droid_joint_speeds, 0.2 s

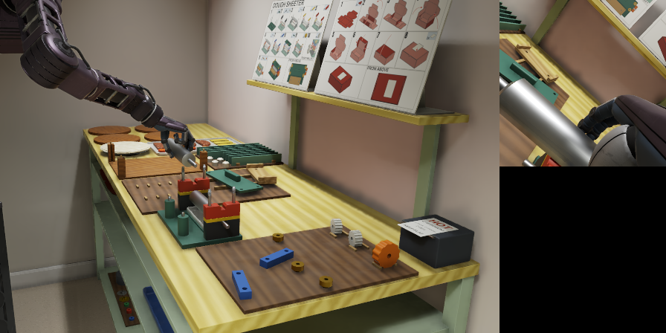R joints -52 45 19 120 -4 -44 72, 276 -436 177, 17 -11 -98, 80 -57 20, 29, tips 13 17 104, 21 59 105, 6 59 105, -8 35 48, -18 35 43. Torso joints 931. Base. Camera -731 -1241 486, 84 48 -26, 51 -86 3

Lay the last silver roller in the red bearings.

[-0.42, 0.11, 0.47, -0.57, 0.10, 0.84, 0.10, 0.82, 0.000, 0.000, 0.000, 0.000, 0.000, 0.000, 0.000, 0.000, 0.000, 0.000, 0.000, 0.000, 0.000, 0.000, 0.000, -0.004, 0.000, 0.000, 0.00]
